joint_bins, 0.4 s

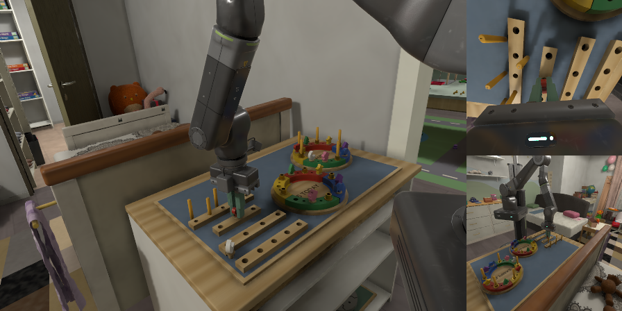R joints -71 65 89 0 26 -90, 279 437 39, 0 0 -100, -32 -95 0, 9. Torso joints 421. Base. Camera -276 232 439, 87 32 -39, 31 -95 -9

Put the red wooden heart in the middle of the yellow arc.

129 107 134 128 143 126 0 128 128 128 128
